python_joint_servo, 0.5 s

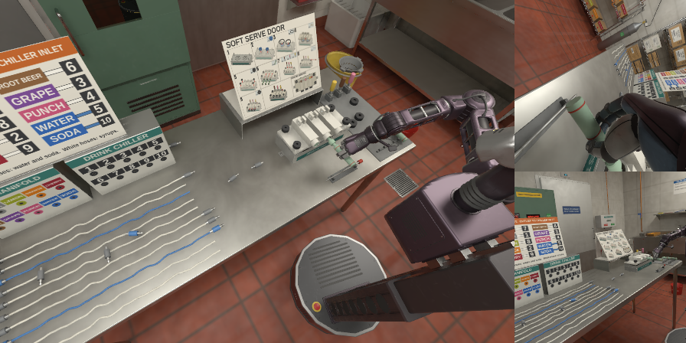R joints 96 36 -103 125 78 -38 -19, 397 41 924, 36 10 -93, -27 96 0, 18, tips 13 24 104, 20 55 105, 5 55 105, -9 36 47, -18 35 43. Torso joints 611. Base. Camera -32 552 1703, 48 -18 -86, -29 -96 4
arm.servo_j([1.669, 0.631, -1.792, 2.182, 1.368, -0.671, -0.327])
arm.gripper.move(0.018)
arm.move_thumb(0.013, 0.024, 0.104)
arm.move_index(0.020, 0.055, 0.105)
arm.move_middle(0.005, 0.055, 0.105)
arm.move_ring(-0.009, 0.036, 0.047)
arm.move_little(-0.018, 0.035, 0.043)
torso.move(0.611)
base.move(0.000, 0.000, 0.000)

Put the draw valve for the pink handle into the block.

arm.servo_j([1.667, 0.611, -1.788, 2.124, 1.417, -0.664, -0.387])
arm.gripper.move(0.004)
arm.move_thumb(0.015, 0.041, 0.098)
arm.move_index(0.019, 0.045, 0.102)
arm.move_middle(0.005, 0.045, 0.101)
arm.move_ring(-0.009, 0.035, 0.047)
